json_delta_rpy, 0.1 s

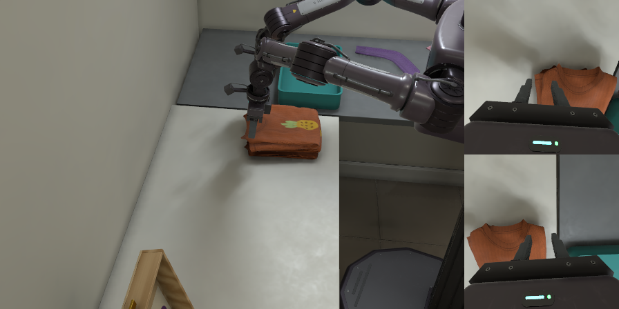R 665 -109 117, 16 6 -99, 33 -94 0, 40. L 597 82 118, 10 3 -99, 34 -94 0, 40. Base. Camera 44 1364 1245, 33 -67 -66, -90 -43 -1

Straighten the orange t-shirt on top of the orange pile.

{"right": {"position": {"x": -1.9, "y": 1.3, "z": -9.2}, "grip": 0.34}, "left": {"position": {"x": 0.7, "y": -5.0, "z": -7.7}}}
